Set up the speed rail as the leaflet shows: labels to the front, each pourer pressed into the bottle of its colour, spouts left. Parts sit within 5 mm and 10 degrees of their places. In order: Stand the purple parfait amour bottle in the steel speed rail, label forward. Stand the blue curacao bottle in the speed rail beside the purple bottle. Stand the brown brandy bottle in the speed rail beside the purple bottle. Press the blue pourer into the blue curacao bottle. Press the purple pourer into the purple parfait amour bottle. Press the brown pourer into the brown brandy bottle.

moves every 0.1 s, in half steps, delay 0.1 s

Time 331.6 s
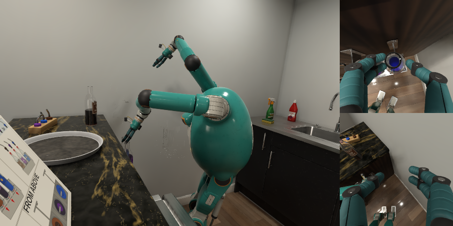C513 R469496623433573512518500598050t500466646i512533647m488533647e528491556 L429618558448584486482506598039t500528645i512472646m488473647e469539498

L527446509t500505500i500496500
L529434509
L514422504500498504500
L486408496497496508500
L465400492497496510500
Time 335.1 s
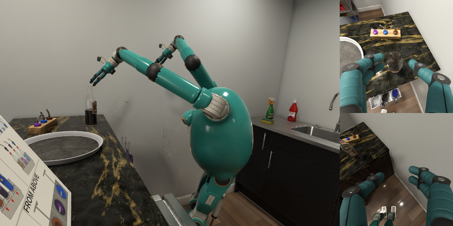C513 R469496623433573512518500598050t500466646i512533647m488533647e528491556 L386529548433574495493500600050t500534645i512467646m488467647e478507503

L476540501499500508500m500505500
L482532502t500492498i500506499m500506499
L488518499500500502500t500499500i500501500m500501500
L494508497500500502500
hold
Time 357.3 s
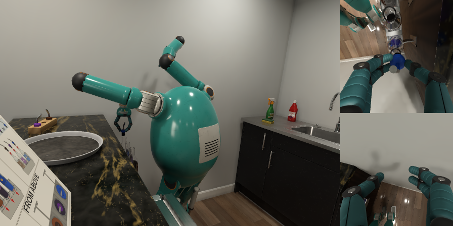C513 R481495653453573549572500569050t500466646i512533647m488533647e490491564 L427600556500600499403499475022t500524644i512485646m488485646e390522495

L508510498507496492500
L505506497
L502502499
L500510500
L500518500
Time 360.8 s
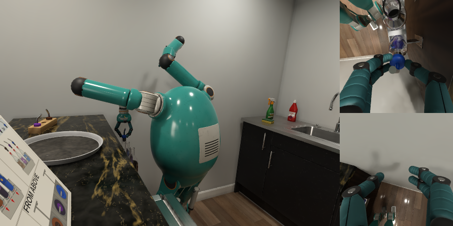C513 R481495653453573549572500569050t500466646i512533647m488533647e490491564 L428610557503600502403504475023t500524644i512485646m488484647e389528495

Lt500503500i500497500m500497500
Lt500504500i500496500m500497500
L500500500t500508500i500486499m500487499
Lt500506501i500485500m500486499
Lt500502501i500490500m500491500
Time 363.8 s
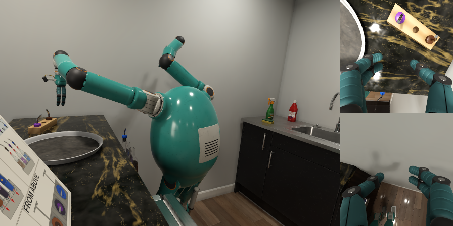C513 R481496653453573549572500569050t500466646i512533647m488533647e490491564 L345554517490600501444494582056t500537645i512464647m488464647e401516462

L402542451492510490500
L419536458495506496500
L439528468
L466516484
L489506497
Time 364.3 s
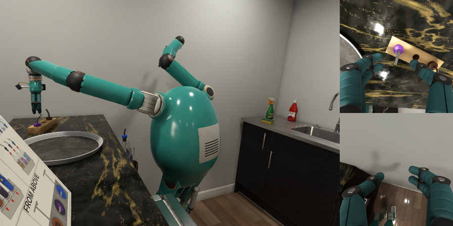C513 R481496653453573549572500569050t500466646i512533647m488533647e490491564 L324563506498600499449500586056t500537645i512464647m488464647e393520478

hold
hold
hold
hold
L499522503
L497542504
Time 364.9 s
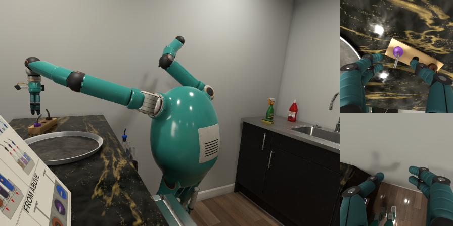C513 R481496653453573549572500569050t500466646i512533647m488533647e490491564 L323564506497600498449500586056t500537645i512464647m488464647e393521479

L497552504
L496552505t500496500i500504500m500504500
L497550504t500495500i500505500m500505500
L497546504t500499500i500501500m500501500
L499536503t500491498i500507499m500507499
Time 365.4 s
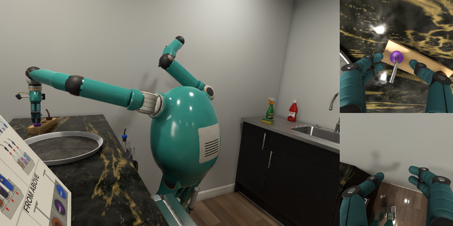C513 R481496653453573549572500569050t500466646i512533647m488533647e490491564 L323577507497600498449500586051t500534645i512467647m488467647e392525477

L501526502t500498500i500502500m500502500
L500512500t500490498i500508499m500508499
Lt500502501i500499501m500499501
L498506501
Lt500498501i500503500m500502501
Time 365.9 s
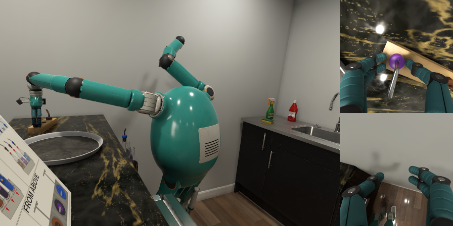C513 R481495653453573549572500569050t500466646i512533647m488533647e490491564 L323582507497600498449500586039t500527644i512472646m488471646e392527476

Li500505500m500504501
hold
Lt500495500i500505500
Lt500495500i500505500m500504500
Lt500495500i500505500
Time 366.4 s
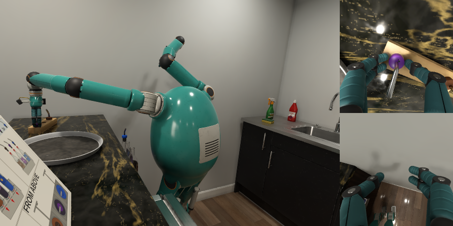C513 R481496653453573549572500569050t500466646i512533647m488533647e490491564 L323582507498600498449501586034t500525645i512477646m488472646e392527476

Lt500501500i500505500
Li500499500
Li500499500
Li500499500m500504501
Lt500493498i500506499m500504500
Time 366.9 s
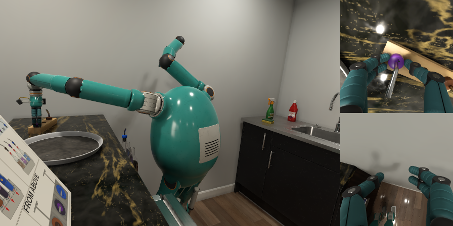C513 R481496653453573549572500569050t500466646i512533647m488533647e490491564 L323582507498600498449501586031t500524646i512479647m488473646e392527476

Lt500480493i500516495m500514497
Lt500469485i500524490m500523492
Lt500469483i500527488m500524491
Lt500469483i500529487
Lt500470484
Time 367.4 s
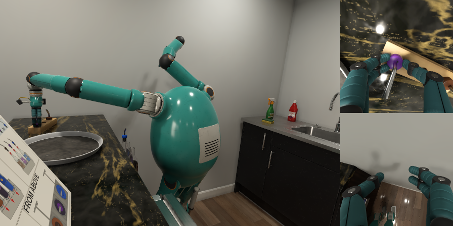C513 R481496653453573549572500569050t500466646i512533647m488533647e490491564 L323582507497600498449500586022t500519644i512480646m488480645e392527476

hold
Lm500521492
hold
L499502498
L499484498
L501462502500502500500
L510442510501508502500
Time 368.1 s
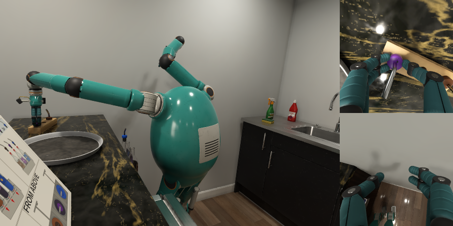C513 R481496653453573549572500569050t500466646i512533647m488533647e490491564 L323580507497600498449500586022t500519644i512480646m488480645e392527476

L525432520500516500500
L545436537500528500500e512466489
L560444551500536500500
L567446555500540500500
L568448556499540498500
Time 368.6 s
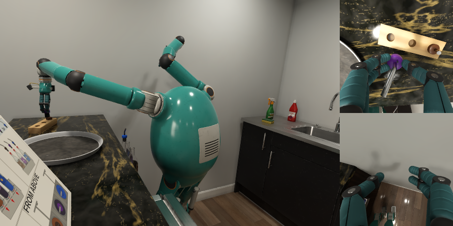C513 R481495653453573549572500569050t500466646i512533647m488533647e490491564 L333563516496600499471500596022t500519644i512481646m488480645e395519474

L566448557499540498500
L563452556499538498500
L553460546500532500500
L539470533502524499500
L521484518501514497500
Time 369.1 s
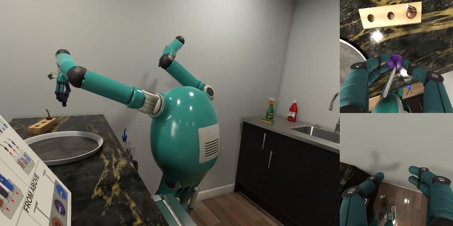C513 R481495653453573549572500569050t500466646i512533647m488533647e490491564 L350550530496600500504500600022t500519644i512481646m488480645e396515474

hold
hold
hold
hold
Lt500471486i500529487 B495496504
B485489511
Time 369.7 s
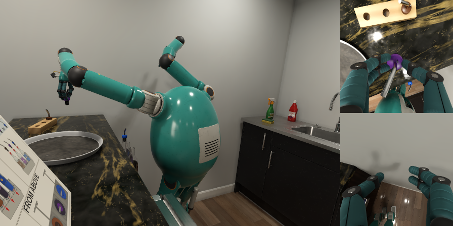C513 R481495653453573549572500569050t500466646i512533647m488533647e490491564 L351549532497600501508500600022t500519644i512481646m488480645e396514475

B475482519
B467476525
L510494497 B461471530
B456467533
B455465535
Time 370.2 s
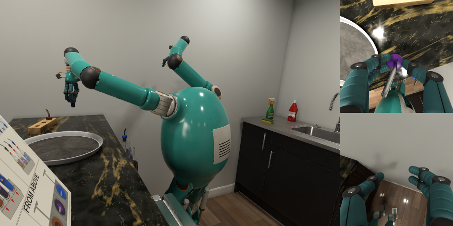C513 R489495647449573545567500574050t500466646i512533647m488533647e506491559 L369549517497600501501499600022t500519644i512481646m488480645e418514464

B455466535
B458469532
B464473528
B472478522
B480485515
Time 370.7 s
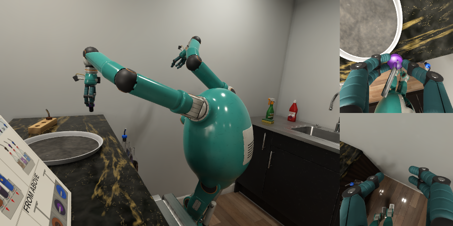C513 R504495640444573539558500582050t500466646i512533647m488533647e531491554 L400549497497600500489499599022t500519644i512481646m488480645e457514448

B490493508
hold
hold
hold
hold
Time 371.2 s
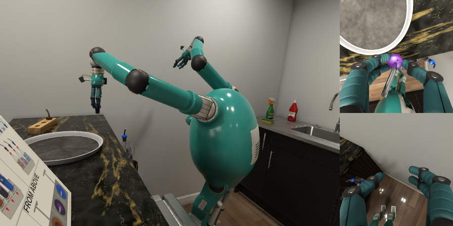C513 R507496638443573537554500584050t500466646i512533647m488533647e537491554 L409549491497600500485500599022t500519644i512481646m488480645e466515446

hold
hold
hold
hold
hold
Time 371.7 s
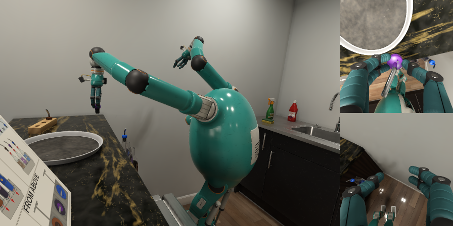C513 R508495638443573537554500584050t500466646i512533647m488533647e537491554 L409549491497600500485500599022t500519644i512481646m488480645e466514446

L503502503500502500500
L516520520500510500500
L530542541500520500500
L539558558500528500500
L546566568500532500500
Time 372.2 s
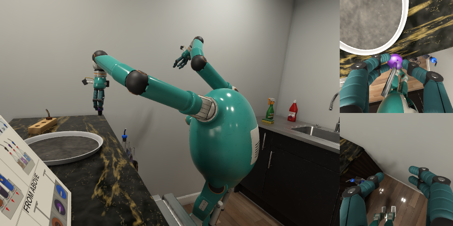C513 R508495638443573537554500584050t500466646i512533647m488533647e537491554 L412554495497600500493500600022t500519644i512481646m488480645e466516445

L549572571500536500500
L551574571500538500500
L549576569500538500500
L544578567502540499500
L538578562502542499500e481518528
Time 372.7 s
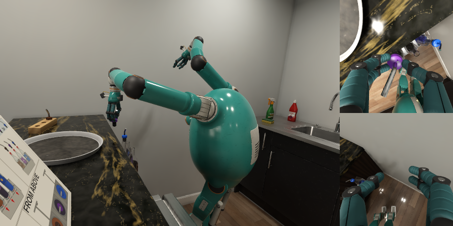C513 R508495638443573537554500584050t500466646i512533647m488533647e537491554 L426573514497600500527501596022t500519644i512481646m488480645e462521448

L535574557500540500500
L532566553500536500500
L531564550500534500500
L527556542502530499500
L520546534502526499500i500530486m500522491
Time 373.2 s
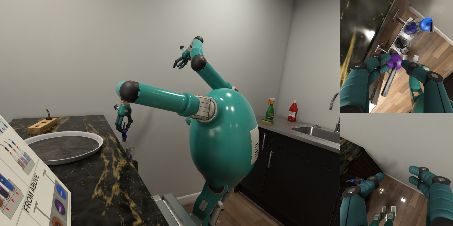C513 R508495639443573537554500584050t500466646i512533647m488533647e537491554 L434591529498600501557500582022t500519644i512481646m488480645e457527457

L512526520
L504508507500504500500
L500500500
hold
hold
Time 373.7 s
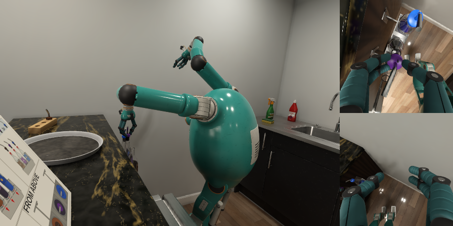C513 R508495638443573537554500584050t500466646i512533647m488533647e537491554 L438600535498600502569500573022t500519644i512481646m488480645e455530461

L501504502501494502500
L499508504499488504500
L499508504500486506500
L499508502500486506500
hold
L500502500
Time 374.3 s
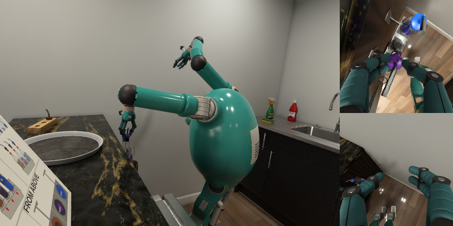C513 R508496639443573537554500584050t500466646i512533647m488533647e537491554 L438601535494600502561502579022t500519644i512481646m488480645e454530462

L501508502
L501516502
L500524500
L499528498
L499528498
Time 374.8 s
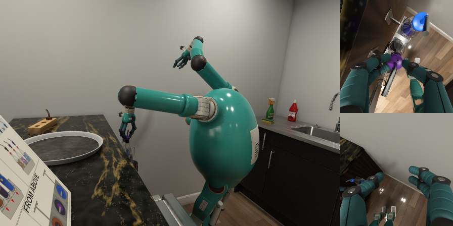C513 R508496639443573537554500584050t500466646i512533647m488533647e537491554 L438604536494600501560503580022t500519644i512481646m488480645e454532462

L500526500
L500524500e499504504
L500520500
L500518500
hold
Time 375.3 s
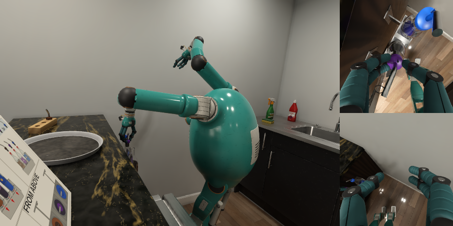C513 R508495638443573537554500584050t500466646i512533647m488533647e537491554 L438610536493600502560503580022t500519644i512481646m488480645e454533463

hold
L499514498t500469483i500527488m500521492
L499508498
L499500498
L499492498
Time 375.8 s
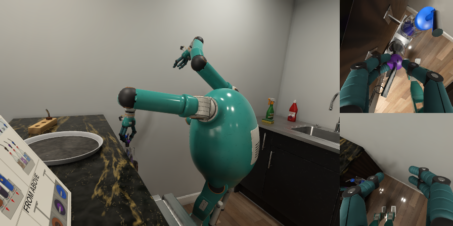C513 R508496639443574537554500584050t500466646i512533647m488533647e537491554 L438610536493600502560503580021t500519644i512481646m488480645e454534463

L499484498
L500484500
hold
hold
hold
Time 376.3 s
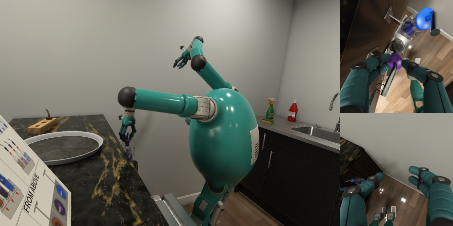C513 R508495638443573537554500584050t500466646i512533647m488533647e537491554 L438608535494600501560503580022t500519644i512481646m488480645e454533462

hold
hold
L501502502
L503508503501498498500t500477489i500521492m500517494
L502506501t500492497i500508498m500506498
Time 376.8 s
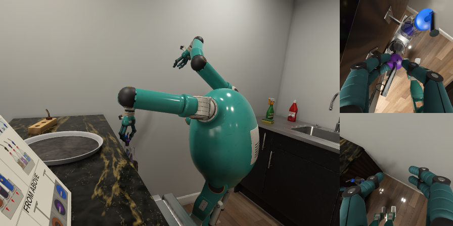C513 R508495638443573537554500584050t500466646i512533647m488533647e537491554 L438609535494600502560503580022t500519644i512481646m488480645e454533463

Lt500501500i500499500m500499500
Lt500502500i500498500m500498500
Lt500502500i500497500m500497500
Lt500503500i500496500m500496500
Lt500508501i500491500m500493501
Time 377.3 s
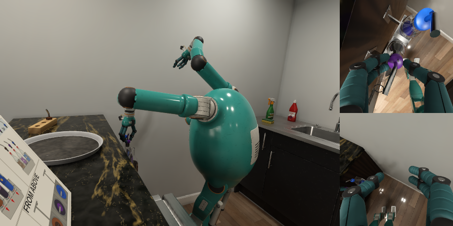C513 R508495639443573537554500584050t500466646i512533647m488533647e537491554 L438609536495600502560501580028t500522645i512478647m488477645e454533463

Lt500509501i500493500
hold
Lt500503500
L500496500t500503500i500496500m500496501
L499472498t500506500i500493500m500493501
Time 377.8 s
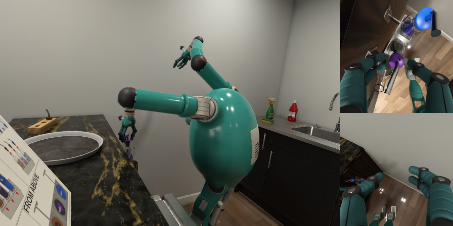C513 R508496639443573537554500584050t500466646i512533647m488533647e537491554 L438609536495600502560501580044t500531646i512471647m488471646e454533463

R500500500 L499446496t500505500m500494500
L501432496
L498422494500498500500
L492408492501490504500
L483394490504482507500e516454483
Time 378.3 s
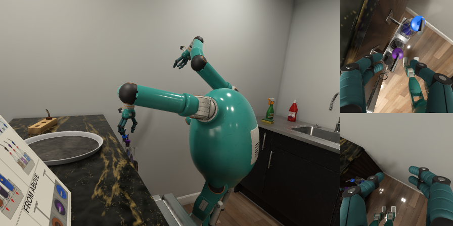C513 R508496639443573537554500584050t500466646i512533647m488533647e537491554 L438595535495600502559501581055t500537645i512464647m488465647e455528460

L478386488508476508500e519452480
L475386484509470510500
L465392472507466509500
L455404457505464505500
L444428435504464501500
